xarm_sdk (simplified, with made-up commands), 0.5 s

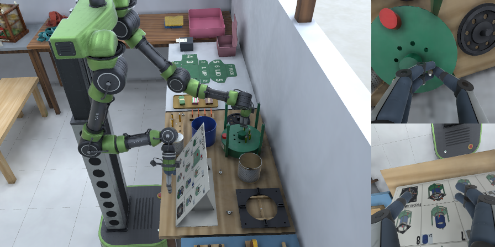R 270 -289 139, 0 0 -100, 9 100 0, 87, tips 0 -53 146, 12 52 147, -12 52 147. L 682 109 118, 1 3 -100, 47 88 3, 0, tips 0 7 145, 12 -4 146, -12 -5 146. Base. Camera 355 -1271 1327, 0 76 -65, 100 -3 -4
right.set_servo_cartesian([270.0, -289.5, 139.0, -179.9, -0.1, 175.0])
right.set_gripper_position(589)
right.move_thumb(0.0, -52.6, 145.7)
right.move_index(11.5, 51.8, 146.8)
right.move_middle(-11.5, 51.8, 146.8)
left.set_servo_cartesian([682.0, 109.2, 118.0, 178.3, -0.1, 152.0])
left.set_gripper_position(0)
left.move_thumb(0.0, 7.3, 144.8)
left.move_index(11.5, -4.2, 146.0)
left.move_middle(-11.5, -4.8, 146.0)
base.move(0.0, 0.0, 0.0)

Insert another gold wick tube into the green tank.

right.set_servo_cartesian([270.3, -289.4, 139.0, -179.9, 0.0, 175.0])
right.set_gripper_position(594)
right.move_thumb(0.0, -52.9, 145.7)
right.move_index(11.5, 52.4, 146.7)
right.move_middle(-11.5, 52.4, 146.7)
left.set_servo_cartesian([682.1, 109.3, 105.8, 178.3, 0.1, 152.0])
left.set_gripper_position(101)
left.move_thumb(0.0, 16.4, 145.9)
left.move_index(11.5, -16.5, 146.9)
left.move_middle(-11.5, -16.1, 147.0)
base.move(-0.1, 0.0, 0.0)
